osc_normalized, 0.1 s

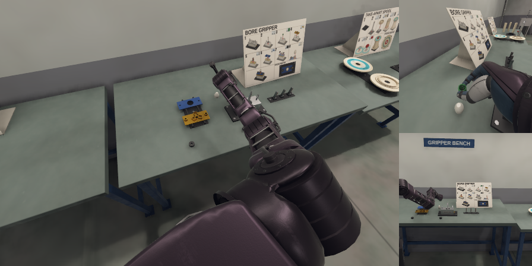R 572 -530 116, 65 -8 -75, -13 -99 0, 6, tips 13 27 105, 13 53 105, 6 38 53, -8 35 47, -18 35 43. Base. Camera 105 -42 619, 45 -33 -83, -60 -80 0

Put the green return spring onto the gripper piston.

[0.000, 0.000, 0.000, 0.000, 0.000, 0.000, 1.00, 0.000, 0.000, 0.000, 0.000, 0.000, 0.000, 0.000, 0.000, 0.000, 0.000, 0.000, 0.000, 0.000, 0.000, 0.000, -0.043, 0.052, -0.001]
